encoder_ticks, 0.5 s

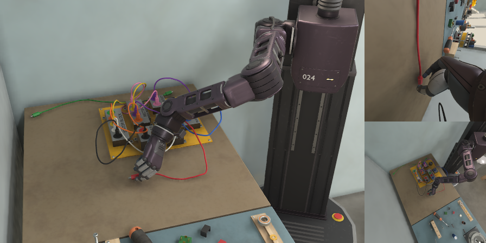R joints 95 -6 119 103 -31 -57 -172, 492 -467 16, 16 -72 -68, 89 40 -21, 12, tips 12 22 104, 13 57 105, 5 36 62, -8 34 55, -18 33 50. Torso joints 576. Base. Camera 1415 -100 829, -81 -21 -55, -24 97 -1
3126,1983,3405,3222,1690,1401,87,12,12,22,104,13,57,105,5,36,62,-8,34,55,-18,33,50,576,0,0,2048

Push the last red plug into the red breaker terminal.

3112,1983,3408,3215,1710,1403,84,8,12,26,104,12,52,105,5,37,62,-8,34,54,-18,33,49,576,0,0,2048
